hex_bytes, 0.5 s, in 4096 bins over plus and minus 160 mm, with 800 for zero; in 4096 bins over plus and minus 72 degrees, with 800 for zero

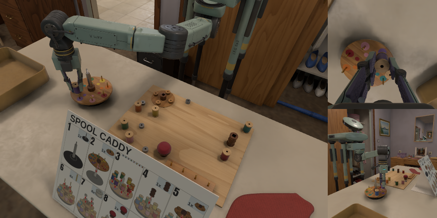R -314 600 664, 0 100 0, -98 0 -21, 26. Base. Camera 709, 4 73 68, 100 -5 0

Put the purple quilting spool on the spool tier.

7FB8098917F67F5800DA2800800800
